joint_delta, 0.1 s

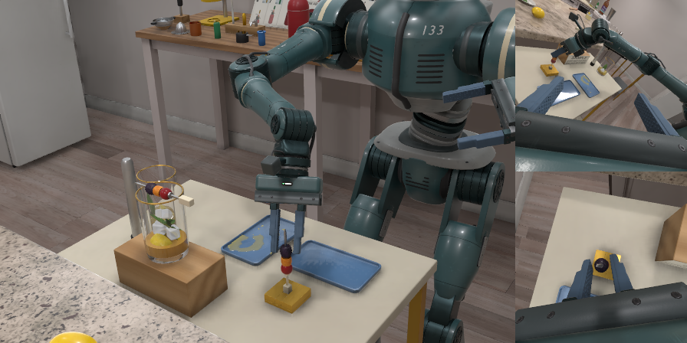R joints 83 7 -85 64 -115 65 34, 635 41 112, 46 22 -86, 44 -90 1, 28. L joints 0 31 36 143 -79 80 1, 338 209 279, 53 -82 -20, -74 -57 37, 110. Torso joints 392. Base. Camera 1349 583 695, -69 -57 -44, -62 78 -6

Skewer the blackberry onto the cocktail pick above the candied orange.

R505498502499503505499500
